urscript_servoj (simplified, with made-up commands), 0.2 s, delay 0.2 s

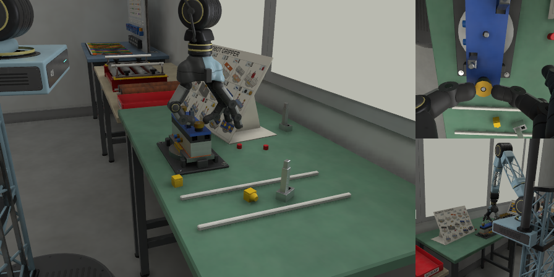R joints 3 30 -17 127 21 25 -45, 540 -154 127, 0 0 -100, 99 14 0, 21, tips 0 -25 158, 30 97 176, 0 20 160, -30 99 174. Torso joints 605. Base. Camera 371 -1009 423, 20 91 -36, 98 -21 1
servoj([0.0502, 0.5300, -0.3012, 2.2222, 0.3584, 0.4365, -0.7831])
rq_move(219)
set_thumb([0.000, -0.025, 0.158])
set_index([0.030, 0.097, 0.176])
set_middle([0.000, 0.020, 0.160])
set_ring([-0.030, 0.099, 0.174])
set_torso([0.605])
set_base([0.000, 0.000, 0.0000])

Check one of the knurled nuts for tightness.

servoj([0.0291, 0.4957, -0.3135, 2.2273, 0.3303, 0.4634, -0.7785])
rq_move(202)
set_thumb([0.000, -0.028, 0.158])
set_index([0.030, 0.117, 0.163])
set_middle([0.000, 0.027, 0.160])
set_ring([-0.030, 0.117, 0.162])
set_base([0.000, 0.000, -0.0002])
